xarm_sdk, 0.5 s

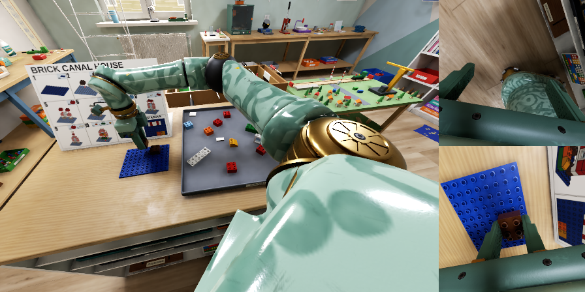R 610 -239 858, -1 0 -100, 67 -74 -1, 31. L 396 239 665, 0 0 -100, 0 -100 0, 110. Base. Head -58 46. Camera 175 -68 1229, 37 -59 -72, -85 -53 0
right.set_servo_cartesian([609.7, -239.3, 857.7, -179.6, 0.7, 42.4])
right.set_gripper_position(236)
left.set_servo_cartesian([396.1, 239.2, 665.4, -179.9, 0.1, 0.0])
left.set_gripper_position(850)
base.move(0.0, 0.0, 0.0)
head.move(-58.0, 46.0)

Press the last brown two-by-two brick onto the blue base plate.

right.set_servo_cartesian([630.4, -211.7, 825.9, -180.0, 0.3, 43.3])
right.set_gripper_position(149)
left.set_servo_cartesian([396.6, 239.6, 665.7, -180.0, 0.1, 0.0])
